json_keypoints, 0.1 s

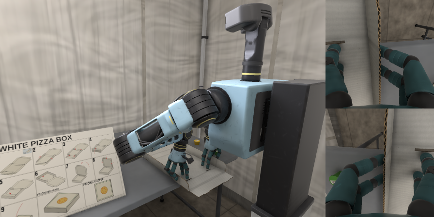R 304 -162 33, 0 -23 -97, 0 97 -23, 51, tips 19 5 125, 19 72 128, -19 71 129, -19 4 122. L 301 129 31, -1 23 -97, 0 97 23, 54, tips 19 -1 125, 19 -71 129, -19 -75 127, -19 0 123. Base. Camera -306 644 548, 78 -58 -23, -59 -81 1
{"right": {"points": [304.6, -134.9, 149.7, 304.2, -196.9, 40.9, 304.2, -127.4, 24.7], "thumb": [18.6, 4.8, 124.8], "index": [18.6, 72.4, 128.0], "middle": [-18.6, 70.5, 129.3], "ring": [-18.6, 4.2, 122.1]}, "left": {"points": [303.0, 101.3, 148.2, 301.4, 164.8, 39.9, 301.6, 92.9, 23.0], "thumb": [18.6, -0.7, 125.4], "index": [18.6, -70.8, 128.9], "middle": [-18.6, -74.6, 127.1], "ring": [-18.6, 0.3, 123.4]}, "base": [0.0, 0.0, 0.000]}

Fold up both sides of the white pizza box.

{"right": {"points": [343.6, -131.2, 150.2, 343.4, -185.2, 39.5, 343.4, -131.3, 27.0], "thumb": [18.6, 10.5, 121.3], "index": [18.6, 71.8, 128.3], "middle": [-18.6, 71.4, 129.6], "ring": [-18.6, 11.6, 117.1]}, "left": {"points": [344.1, 96.9, 148.5, 343.5, 152.7, 38.6, 343.2, 97.6, 25.2], "thumb": [18.6, -7.3, 121.3], "index": [18.6, -71.6, 128.9], "middle": [-18.6, -72.5, 128.2], "ring": [-18.6, -9.9, 116.8]}, "base": [0.1, -0.1, 0.000]}
